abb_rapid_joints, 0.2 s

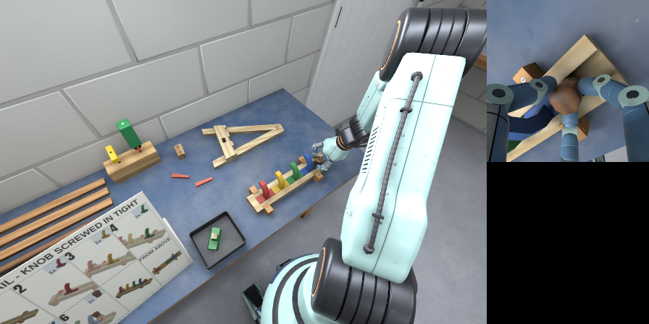R joints 54 42 112 60 27 54, 317 -354 48, 31 9 -95, -90 -28 -32, 28, tips 0 -21 146, 17 11 146, -20 15 146. Torso joints 280. Base. Camera 33 172 760, 50 -30 -82, -51 -86 0
MoveAbsJ [54.0,42.4,111.8,60.1,27.5,53.6], vmax, fine, tool0;
g_MoveTo 28.0;
Set_thumb [0.0,-21.5,146.0];
Set_index [16.8,10.9,145.5];
Set_middle [-19.5,14.7,146.3];
Set_torso [280.0];
Set_base [0.0,0.0,0.0];

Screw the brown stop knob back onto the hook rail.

MoveAbsJ [52.5,40.9,115.5,69.6,21.9,58.9], vmax, fine, tool0;
g_MoveTo 13.1;
Set_thumb [0.0,-10.8,140.9];
Set_index [5.0,2.9,139.3];
Set_middle [-6.3,0.4,139.2];
Set_base [-0.2,-0.1,0.0];
